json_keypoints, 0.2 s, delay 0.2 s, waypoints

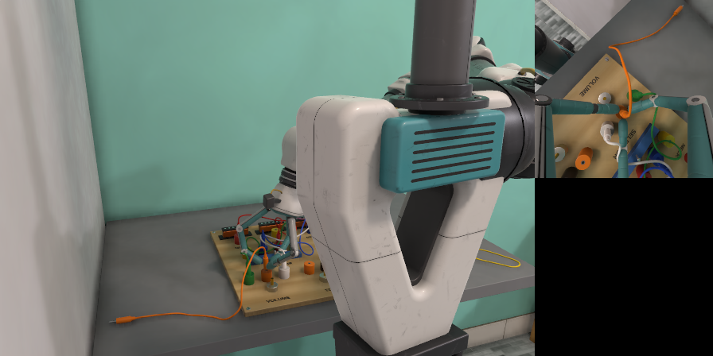R 425 -14 29, -2 36 -93, 100 5 -1, 18, tips 0 -15 168, 13 7 168, -16 8 168. Base. Camera -316 320 516, 86 -40 -31, -43 -90 -1
{"arm": {"points": [427.5, -56.4, 140.8, 405.3, -14.7, 28.8, 443.8, -12.6, 28.6], "thumb": [0.0, -14.8, 168.0], "index": [13.1, 6.8, 167.7], "middle": [-15.6, 7.6, 168.1]}, "base": [0.0, 0.0, 0.000]}

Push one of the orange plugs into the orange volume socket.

{"arm": {"points": [424.5, -28.9, 158.6, 406.4, -21.4, 38.8, 443.1, -23.8, 38.7], "thumb": [0.0, -14.3, 167.9], "index": [12.4, 6.9, 167.7], "middle": [-12.4, 7.7, 168.1]}, "base": [-0.1, -0.3, 0.000]}
